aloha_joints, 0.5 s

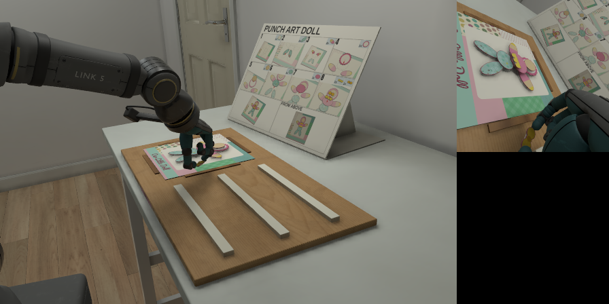R joints -6 -3 20 112 20 37 -31, 418 230 822, 0 0 -100, 71 70 0, 13, tips 14 21 90, 14 57 91, 5 37 55. Torso joints 298. Camera 334 -497 1129, 18 91 -36, 97 -22 -7
[-0.103, -0.044, 0.350, 1.953, 0.353, 0.643, -0.543, 0.17, 0.014, 0.021, 0.090, 0.014, 0.057, 0.091, 0.005, 0.037, 0.055, 0.298]

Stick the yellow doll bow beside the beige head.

[-0.146, 0.220, 0.395, 1.664, 0.426, 0.790, -0.885, 0.12, 0.014, 0.022, 0.089, 0.014, 0.052, 0.090, 0.005, 0.037, 0.055, 0.298]
